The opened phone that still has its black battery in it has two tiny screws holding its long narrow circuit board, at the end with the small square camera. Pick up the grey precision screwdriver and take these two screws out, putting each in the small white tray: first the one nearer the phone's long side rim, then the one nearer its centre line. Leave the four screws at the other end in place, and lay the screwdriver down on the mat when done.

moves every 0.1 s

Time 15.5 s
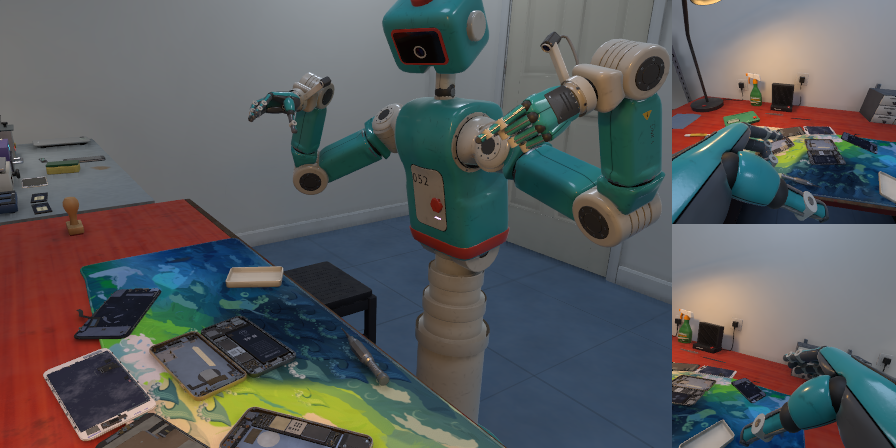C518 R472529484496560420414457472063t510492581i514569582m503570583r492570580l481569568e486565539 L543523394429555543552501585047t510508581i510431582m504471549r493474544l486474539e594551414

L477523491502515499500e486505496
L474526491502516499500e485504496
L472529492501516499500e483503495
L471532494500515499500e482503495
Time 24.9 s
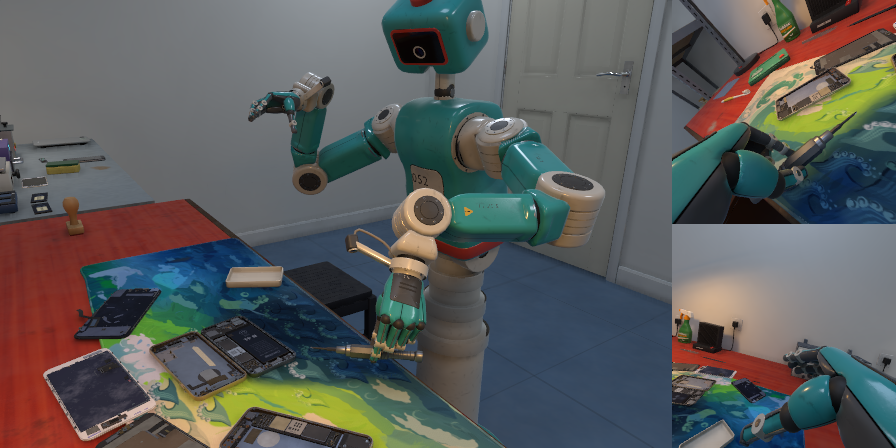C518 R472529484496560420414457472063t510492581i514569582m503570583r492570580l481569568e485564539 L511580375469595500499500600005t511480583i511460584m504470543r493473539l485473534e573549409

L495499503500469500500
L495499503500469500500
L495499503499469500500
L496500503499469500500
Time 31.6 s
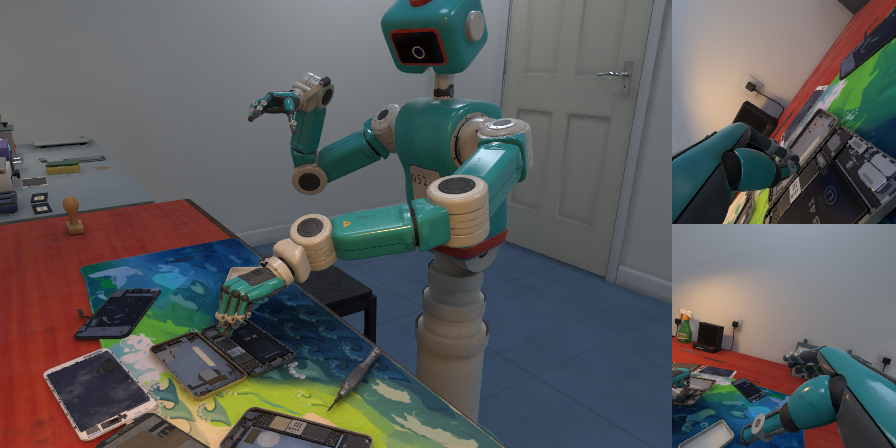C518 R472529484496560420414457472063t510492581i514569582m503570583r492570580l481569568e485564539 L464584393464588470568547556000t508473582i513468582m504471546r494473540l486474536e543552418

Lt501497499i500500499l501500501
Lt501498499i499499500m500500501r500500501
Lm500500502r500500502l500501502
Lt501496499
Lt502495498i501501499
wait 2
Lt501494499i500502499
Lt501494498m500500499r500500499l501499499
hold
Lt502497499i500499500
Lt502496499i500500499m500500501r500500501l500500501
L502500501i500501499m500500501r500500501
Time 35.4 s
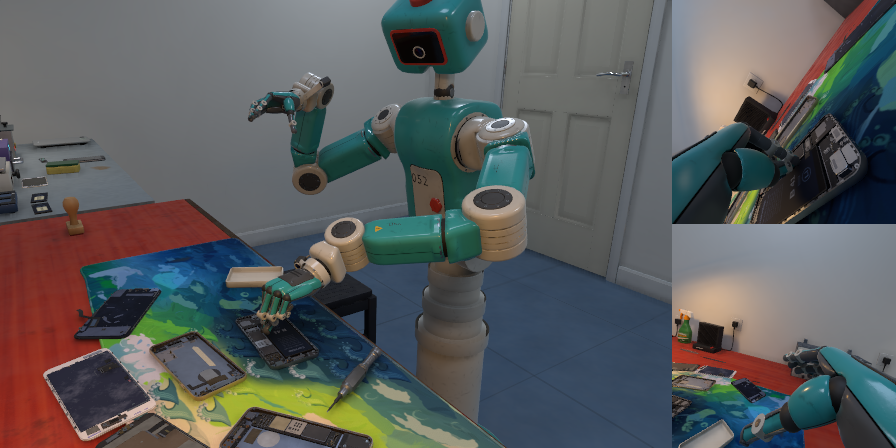C518 R472529484496560420414457472063t510492581i514569582m503570583r492570580l481569568e485565539 L476587400464588470568547556000t506467580i512469582m504471548r494473542l486474538e554555414

Lt504500501i500502499
L501499500t505496499i501507497
L501497499t504501501i500502500m500501499r500500499
L501495498t505494498i501509496m500500498r500500498l500500498
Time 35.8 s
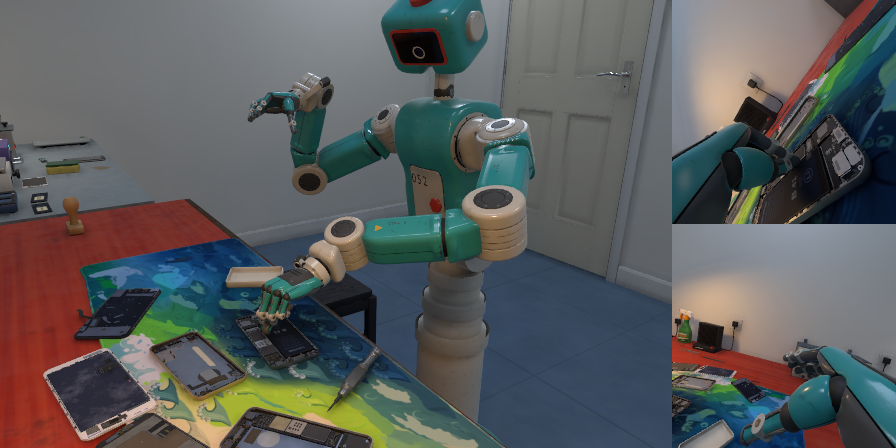C518 R472529484496560420414457472063t510492581i514569582m503570583r492570580l481569568e485565539 L476587400464588470568547556000t506468581i512469582m504471548r494473542l486474538e554555414

L501494495
L502495491t504501501i499498501m500500498
L503498491m500501500r500500501l500500501
L502501495m500501502
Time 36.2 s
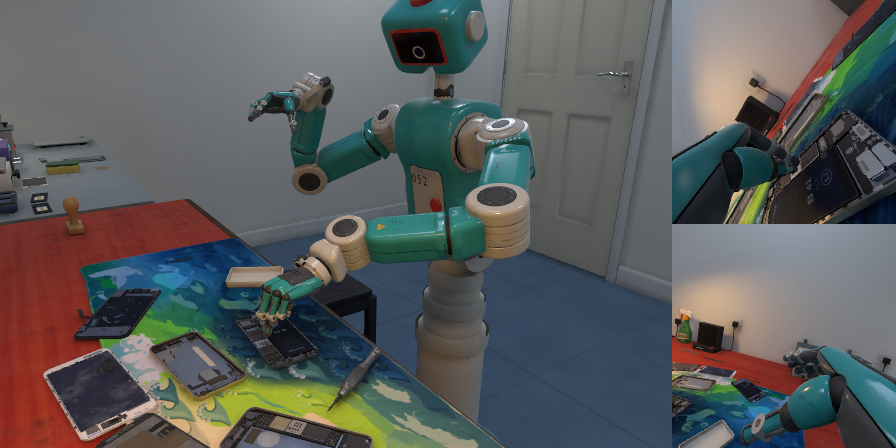C518 R472529484496560420414457472063t510492581i514569582m503570583r492570580l481569568e485564539 L476586397464588470568547556000t505470582i511469582m504471546r494474541l486474537e555554413

L501502499r500500502l500500502
hold
Lr500500501
Lm500500502r500500501
hold
Ll500500501
L501500501
Lm500501501
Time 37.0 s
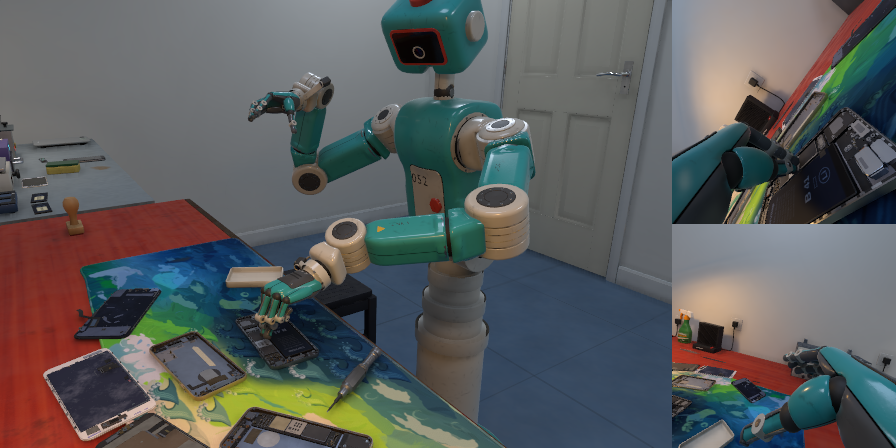C518 R472529484496560420414457472063t510492581i514569582m503570583r492570580l481569568e485564539 L476586397464588470568547556000t505470582i511469582m504470548r494474543l486474539e555554413

L501501501t504500500i500498501
hold
L502501501t504501500
L507501504t504496498i501504498
L512501507t504496499i501505498m500500498r500500499l500500498
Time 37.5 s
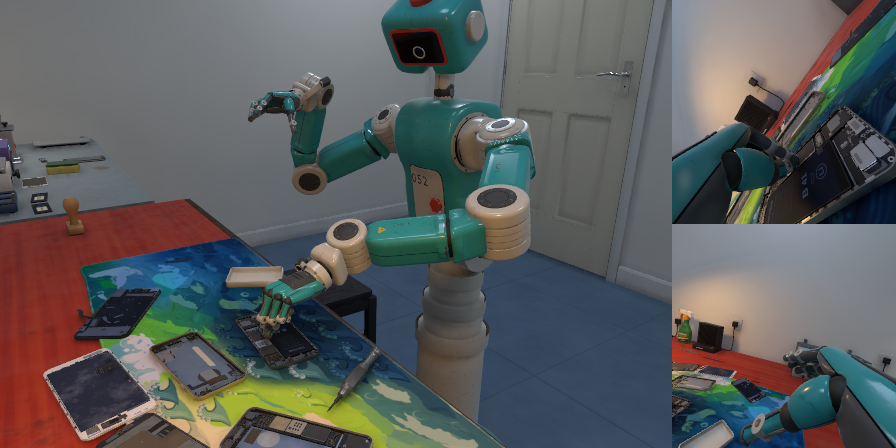C518 R472529484496560420414457472063t510492581i514569582m503570583r492570580l481569568e485565539 L477587397464588470568547556000t506468581i512469582m504471549r494474543l486474540e556555413

L515500508r500500498
L515500509i501503499
L515500509t504494498i500507497m500500498r500500498l501500498
L515501509r500500498
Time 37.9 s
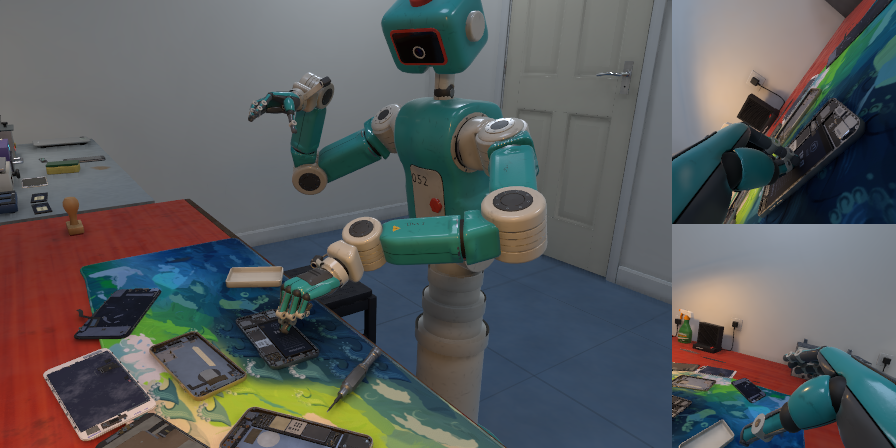C518 R472529484496560420414457472063t510492581i514569582m503570583r492570580l481569568e485564539 L482587400464588470568547556000t506467581i513470582m504471547r494473542l486474538e561555412

L515501509t504494498m500500498
L515501509t503502501i497499500m500500498r500499499
L515501509t504492498i499509496
L514501508m500500498r499499499l500499499
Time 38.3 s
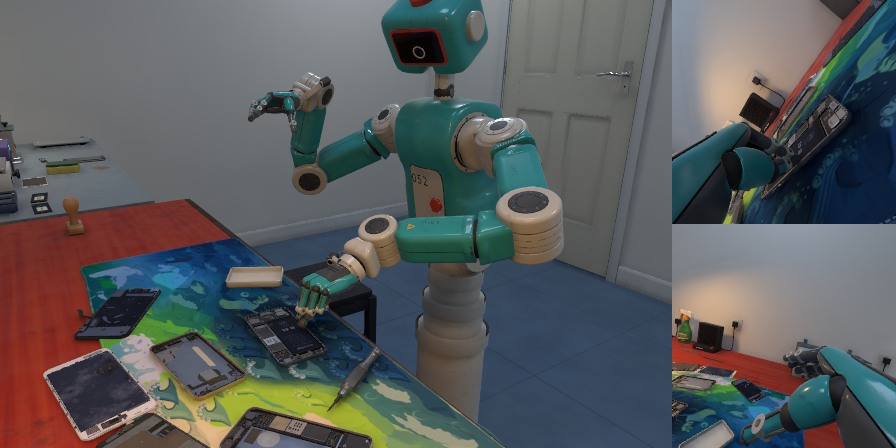C518 R472529484496560420414457472063t510492581i514569582m503570583r492570580l481569568e485564539 L489587404464588470568547556000t506466580i512469582m504471545r494473540l486474536e566555411

L509501505i501511495
L504502503r500500498
Lm500501499l500500499
Lr500499499
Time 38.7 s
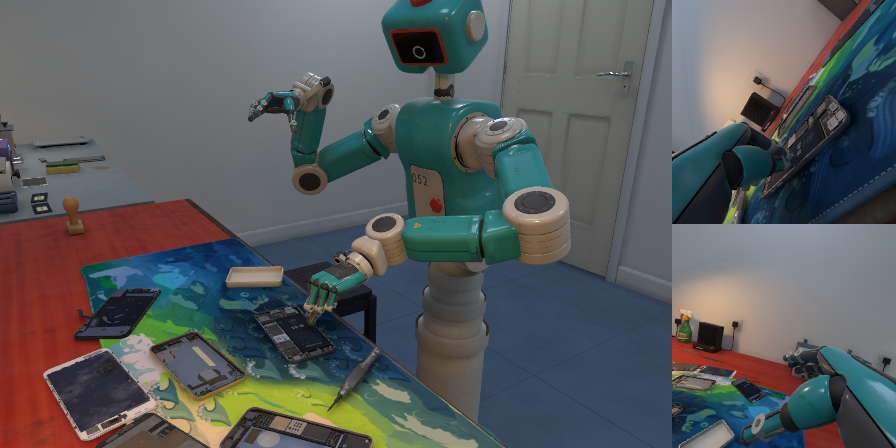C518 R472529484496560420414457472063t510492581i514569582m503570583r492570580l481569568e485565539 L491587405464588470568547556000t506465581i512469582m504469545r494473538l486473535e567555411

hold
Lm500501499
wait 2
L503501502
L506501504
L509501506
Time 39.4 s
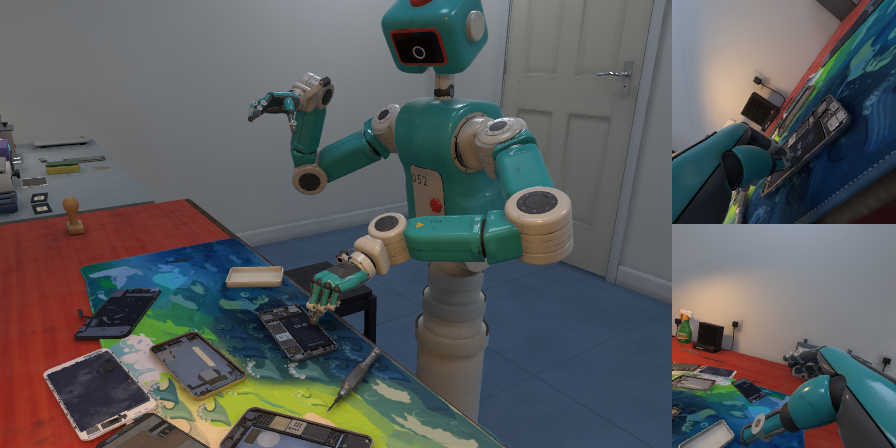C518 R472529484496560420414457472063t510492581i514569582m503570583r492570580l481569568e485565539 L492587406464588470568547556000t506465581i512469582m504468545r493472538l486473535e568555411

L510501507
L510501507
L510501506
L510501506
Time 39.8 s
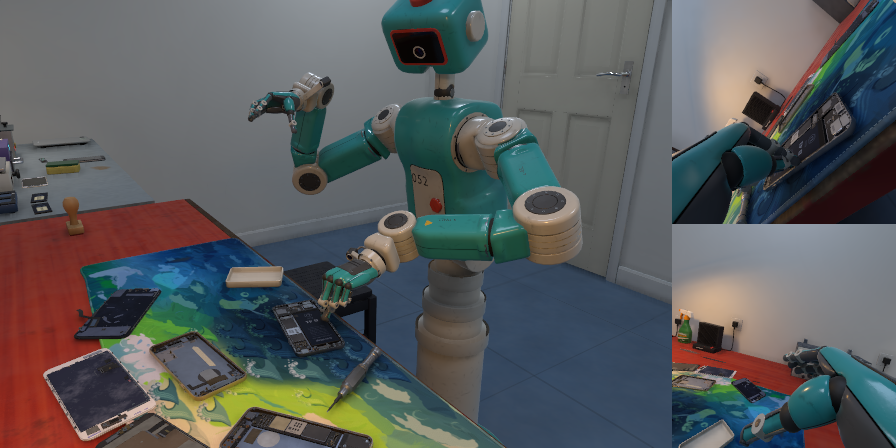C518 R472529484496560420414457472063t510492581i514569582m503570583r492570580l481569568e485564539 L496587409464588470568547556000t506465581i512470582m504468545r493472538l486473535e571555411

L510501507t505492497
L508501506
L504501503
hold
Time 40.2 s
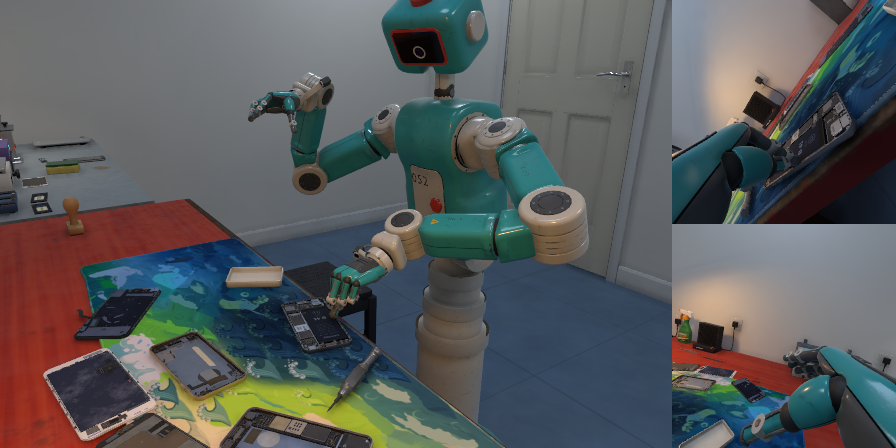C518 R472529484496560420414457472063t510492581i514569582m503570583r492570580l481569568e485565539 L499587411464588470568547556000t506465581i512470582m504469545r493472538l486473535e573555411

hold
L501485496499502499500
L501473492498505498500
L503477486496512494500t505499500i500503499m500501500r500500501l500500501
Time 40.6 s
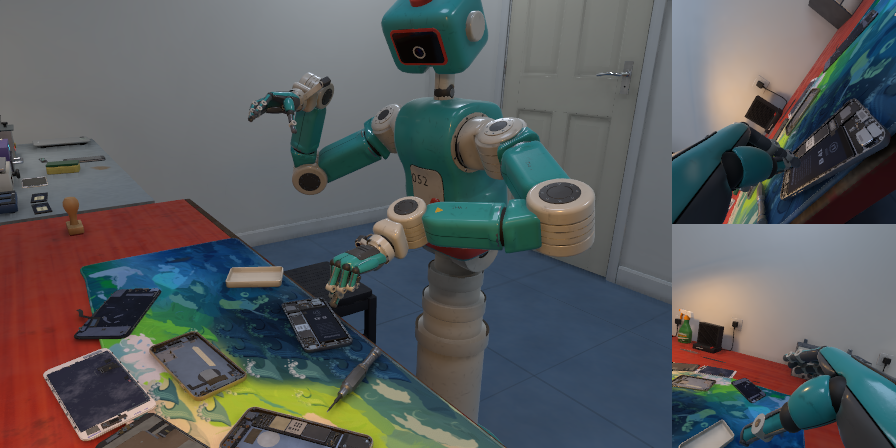C518 R472529484496560420414457472063t510492581i514569582m503570583r492570580l481569568e485565539 L499581408464588470572547551000t506466581i512472581m504469545r493472538l486473535e574552410

L505490482494518490500t504512502i499489502m500501501r500501504l500501502
L506496479492521489500t504520502i498481502m500501502r500501503l501502503
L506498479491522489500t505519501i498480501m500501502r500501504
L506498479492522489500i498485500m500501502r500501502
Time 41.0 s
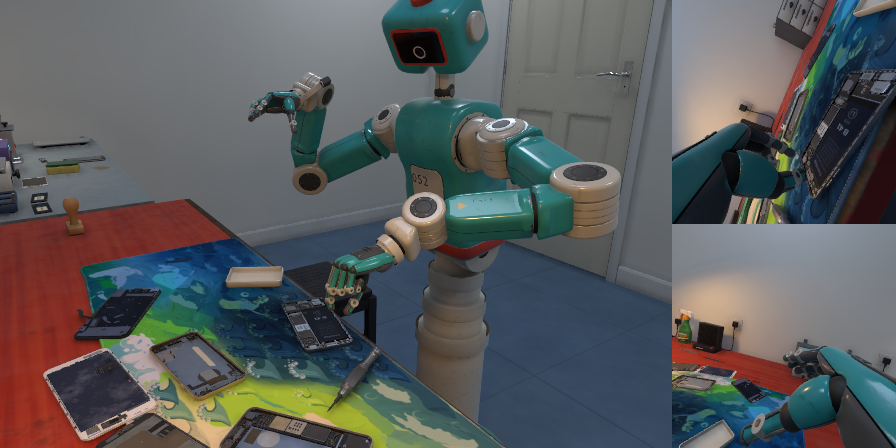C518 R472529484496560420414457472063t510492581i514569582m503570583r492570580l481569568e485564539 L501579399470590470590537521011t510483583i511455583m504470547r493473542l486475538e581546409

L506497479492521489500t501506499m500500501r500501502l500500501
L506497479491521489500m500500501r500500501
L506498479491522488500m500500501r500500501
L506498479491522488500
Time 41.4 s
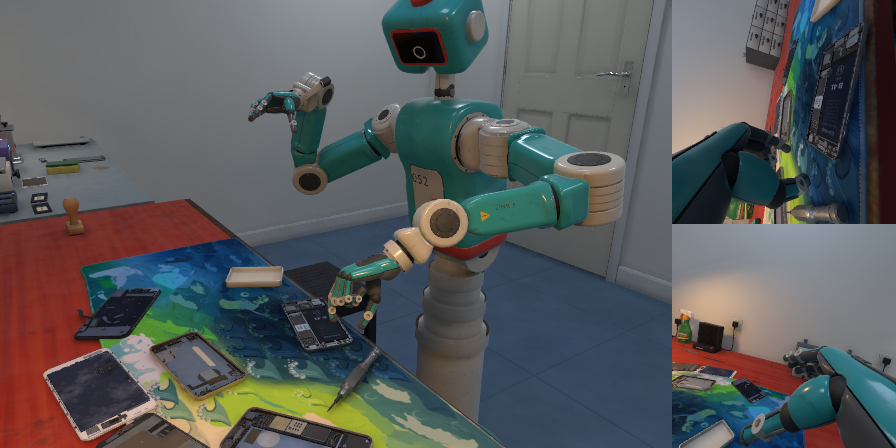C518 R472529484496560420414457472063t510492581i514569582m503570583r492570580l481569568e485564539 L503579390475591467597522489016t510487582i510451583m504470548r494473543l486475538e581542409

L506497480491522489500
L506498481492522489500m500501501l500499501
L505500481492522489500
L504510482494517492500
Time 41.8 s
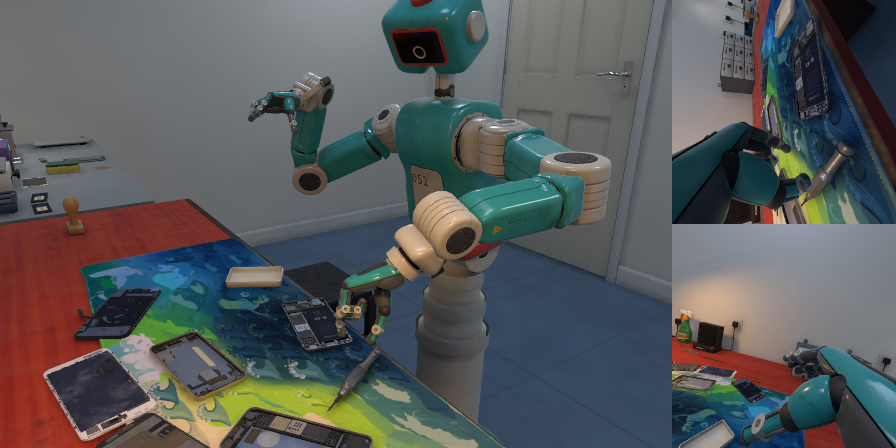C518 R472529484496560420414457472063t510492581i514569582m503570583r492570580l481569568e485564539 L506579380479591464591505458016t510487582i510451583m504471549r494473544l486474539e576541408

L503520485496511495500
L503522490498506497500
L502518496
L501510500
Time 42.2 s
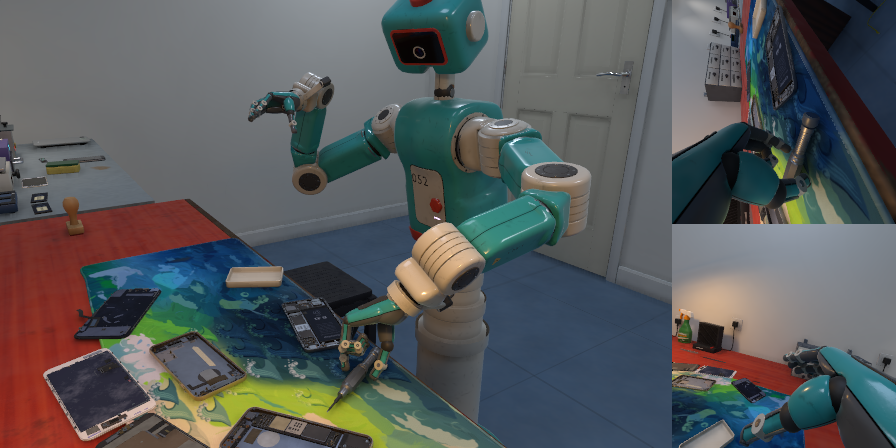C518 R472529484496560420414457472063t510492581i514569582m503570583r492570580l481569568e485564539 L506587376479591464587501451016t510487582i510451583m504471549r494473544l486474539e571545409

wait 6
L500499502
hold
hold
L501499502
hold
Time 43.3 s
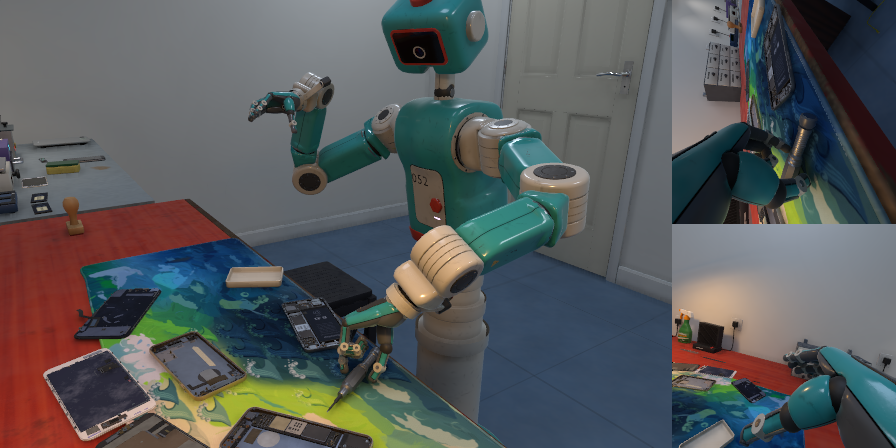C518 R472529484496560420414457472063t510492581i514569582m503570583r492570580l481569568e485564539 L506588376479591464587500452016t510487582i510451583m504471549r494473544l486474539e570545409

hold
L501498502i500501500
L502498502t500496500i500506500
L502498502
Lt500496500i500506500
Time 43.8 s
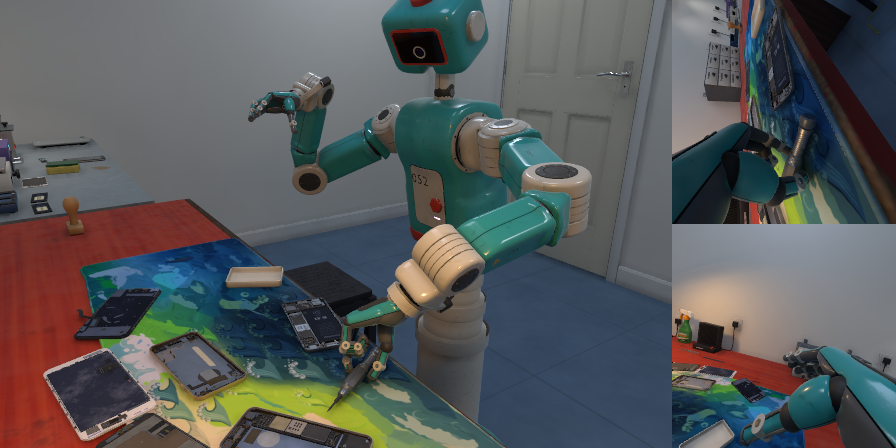C518 R472529484496560420414457472063t510492581i514569582m503570583r492570580l481569568e485564539 L506587377479591464587500452010t510484582i510456583m504471549r494473544l486474539e571545409

Lt500496500i501506500
Li501506500
Lt500497500i501507499
Lt500499500i500504499
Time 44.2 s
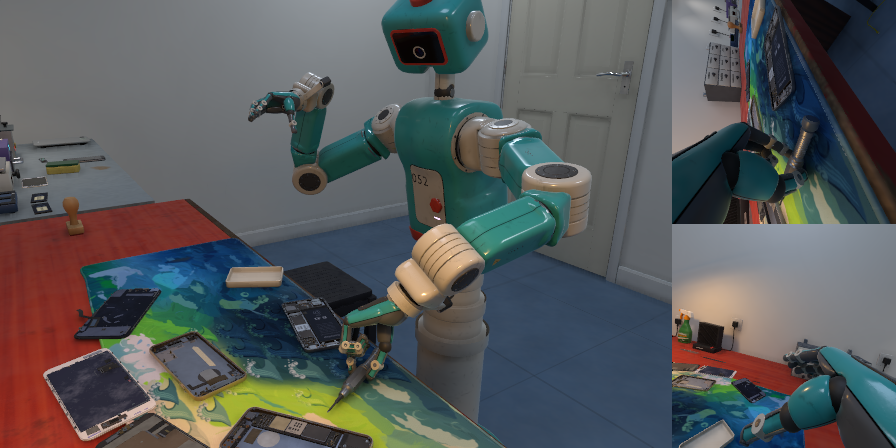C518 R472529484496560420414457472063t510492581i514569582m503570583r492570580l481569568e485564539 L506587377479591464587500452006t510482582i511460583m504471549r494473544l486474539e571545409

Lt501493498i501508497m500500499r500500499l500500499
Lt501490497i501509496m500500498r500500498l500500498
Lt501489497i502510497
Lm500500498r500500498
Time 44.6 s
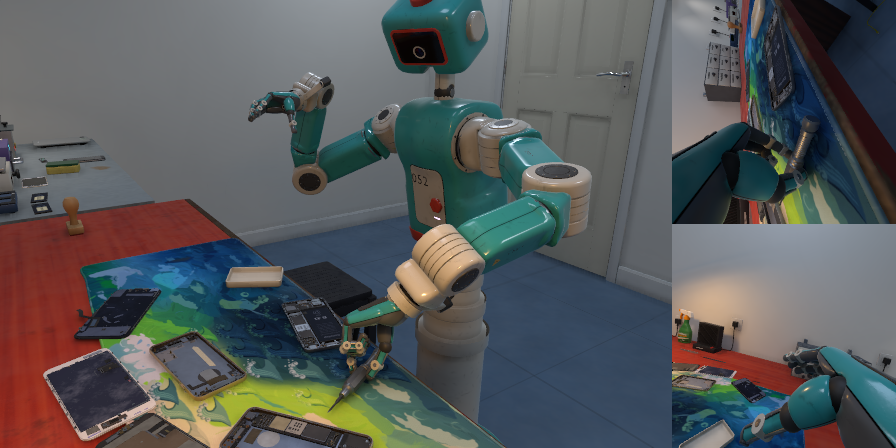C518 R472529484496560420414457472063t510492581i514569582m503570583r492570580l481569568e485564539 L506587377479591464587500452005t510481582i511461583m504471548r494474542l486474538e571545409

Lm500500498r500500498l501500498
Lm500500498
hold
Lm500500498r500500498l500500499
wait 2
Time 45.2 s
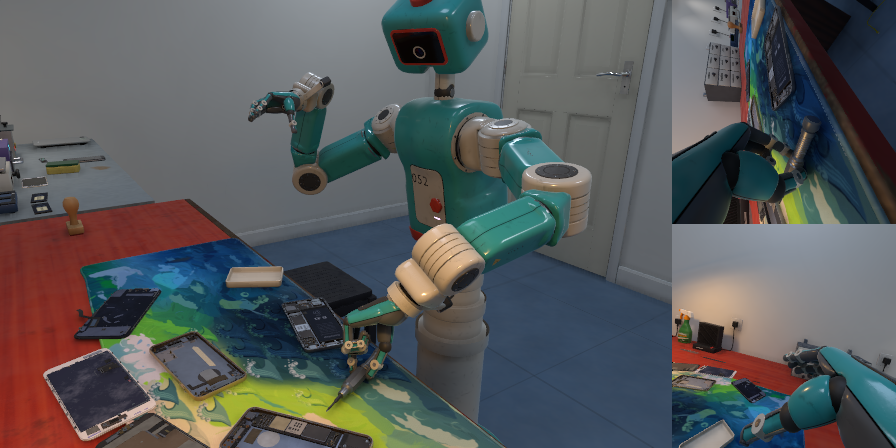C518 R472529484496560420414457472063t510492581i514569582m503570583r492570580l481569568e485564539 L506587377479591464587500452005t510481582i512461583m504471544r494474539l486474535e571545409

L501481502500494500500m500500498r500499499l500499499
L500466503502487500500e506482499
L501468503509484501500
L501480504516484503500
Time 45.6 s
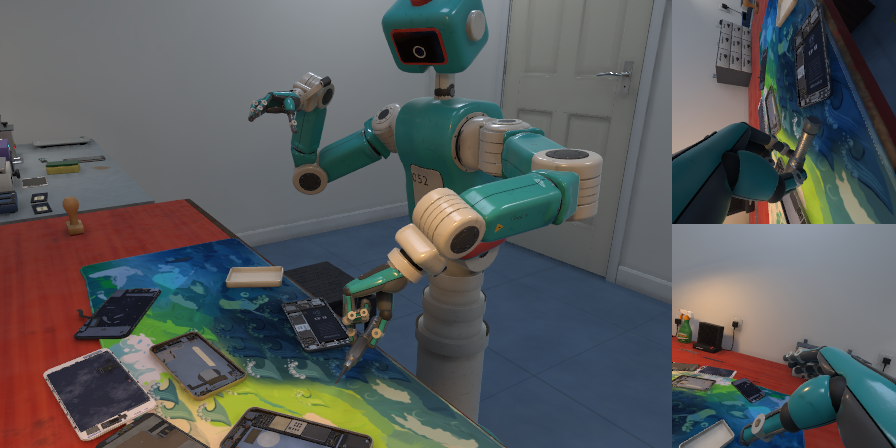C518 R472529484496560420414457472063t510492581i514569582m503570583r492570580l481569568e486564539 L507577377485594469595505468005t510481582i512461583m504471543r494473538l486473535e573540408

L502488504520484503500
L502491504521484503500
L502492504521485503500t502490497i500510496m500499500r500499499
L502492504521485504500
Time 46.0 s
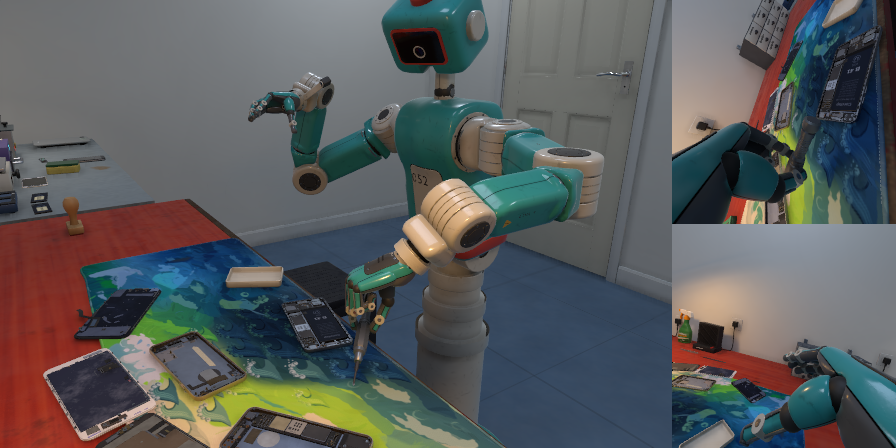C518 R472529484496560420414457472063t510492581i514569582m503570583r492570580l481569568e486564539 L507573379485599495599515493005t510481582i511461583m504471543r494472538l486473535e573540408

L502492505521484504500
L503492505521484503500
L503493504521484503500
L503493504521484503500
